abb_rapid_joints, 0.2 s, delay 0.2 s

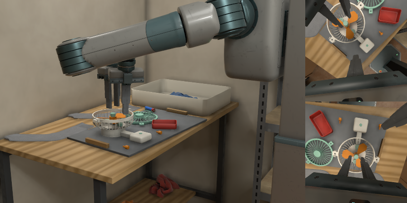R joints 80 7 -93 75 81 -83 -108, 647 46 138, 0 0 -100, 5 100 0, 37. L joints 72 37 -86 120 69 -88 41, 517 128 151, 8 -6 -99, -67 -74 -1, 0. Torso joints 786. Base. Camera -400 1298 569, 54 -80 -25, -83 -56 0
T_ROB_R: MoveAbsJ [80.1,6.5,-93.4,74.9,81.3,-82.9,-107.9], vmax, fine, tool0;
T_ROB_R: g_MoveTo 36.5;
T_ROB_L: MoveAbsJ [71.8,37.0,-85.5,120.3,69.5,-87.7,40.6], vmax, fine, tool0;
T_ROB_L: g_MoveTo 0.0;
Set_torso [785.7];
Set_base [0.0,0.0,0.0];

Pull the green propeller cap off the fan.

T_ROB_R: MoveAbsJ [80.0,6.6,-93.4,74.9,81.3,-82.8,-107.9], vmax, fine, tool0;
T_ROB_L: MoveAbsJ [67.2,27.4,-84.4,118.8,52.7,-93.0,80.6], vmax, fine, tool0;
